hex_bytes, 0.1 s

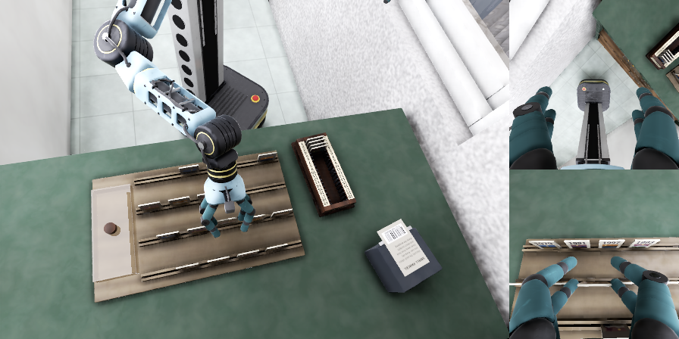R 5 667 148, 12 82 -56, -98 0 -21, 46, tips 19 -31 131, 19 31 131, -19 32 131, -19 -32 131. L 362 423 679, 0 100 0, -54 0 -84, 112, tips 19 66 131, 19 -66 131, -19 -66 131, -19 66 131. Base. Camera 759, 9 92 39, 100 -10 0

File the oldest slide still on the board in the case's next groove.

8237977798287FC7F99718008008008008008008007EB804800800800800800800800800800000800800800800800800800800800800800800800800800
